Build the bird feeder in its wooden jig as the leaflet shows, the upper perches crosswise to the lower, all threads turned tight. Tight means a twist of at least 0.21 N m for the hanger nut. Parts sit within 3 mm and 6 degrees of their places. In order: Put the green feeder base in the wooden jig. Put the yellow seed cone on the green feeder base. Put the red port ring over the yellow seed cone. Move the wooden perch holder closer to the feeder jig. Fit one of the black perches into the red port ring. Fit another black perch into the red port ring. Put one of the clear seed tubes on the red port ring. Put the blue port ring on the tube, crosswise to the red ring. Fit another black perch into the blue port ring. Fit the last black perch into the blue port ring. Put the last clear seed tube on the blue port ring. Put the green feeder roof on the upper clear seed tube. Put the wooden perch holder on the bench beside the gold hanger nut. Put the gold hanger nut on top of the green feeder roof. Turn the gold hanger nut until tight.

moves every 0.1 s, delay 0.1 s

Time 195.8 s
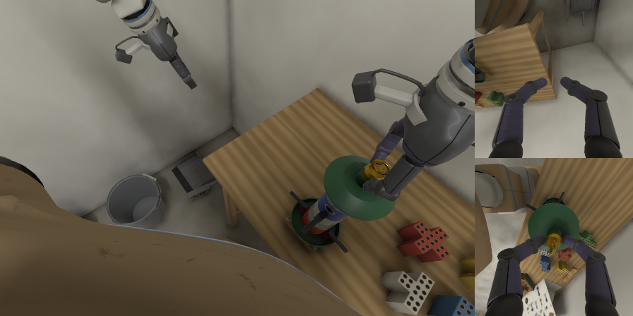C560 R547568285500600500548500587026t500478646i500521647e579471242 L471588358531594515456500590021t500519646i500481646e402512326 E523560

Rt500501500i500497499
Rt500508497i500488495
Rt500515494i500478490
Rt500519492i500474487
Ri500475488
Rt500519492i500474488
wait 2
R500498498500516500500t500522490i500470485
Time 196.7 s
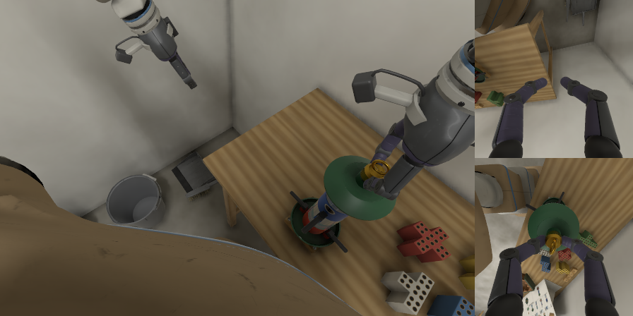C560 R547568285500600500549500587020t500481645i500517646e579471242 L471588358531594515456500590021t500519646i500481646e402512326 E523560

R500498498500533500500i500469484
R500498499501547500500
R501498499501555500500i500468484
R501498498500559500500e505505505
